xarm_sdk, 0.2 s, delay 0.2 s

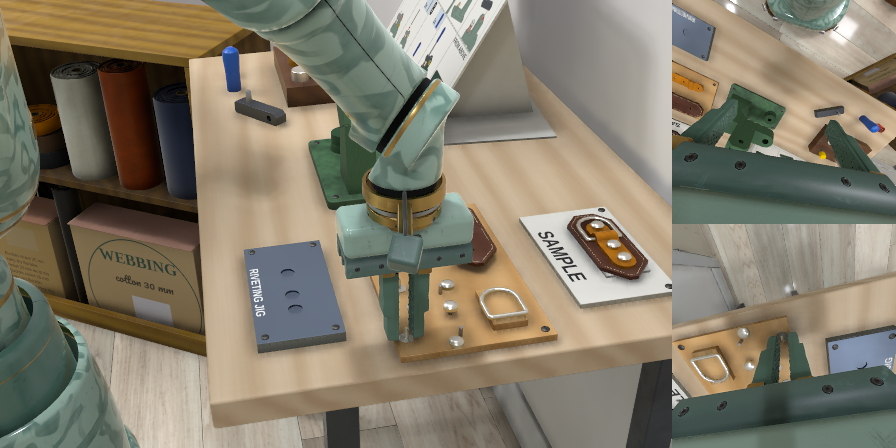R 417 -446 17, 0 0 -100, -97 25 0, 12. L 409 -51 233, 0 0 -100, 0 100 0, 110. Camera 124 -981 499, 34 78 -52, 91 -42 -4
right.set_servo_cartesian([416.7, -446.4, 16.7, -179.9, -0.2, -104.8])
right.set_gripper_position(95)
left.set_servo_cartesian([408.7, -51.0, 233.3, 180.0, 0.0, -179.9])
left.set_gripper_position(850)

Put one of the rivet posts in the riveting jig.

right.set_servo_cartesian([416.4, -446.8, 17.1, -179.9, -0.1, -104.7])
right.set_gripper_position(3)
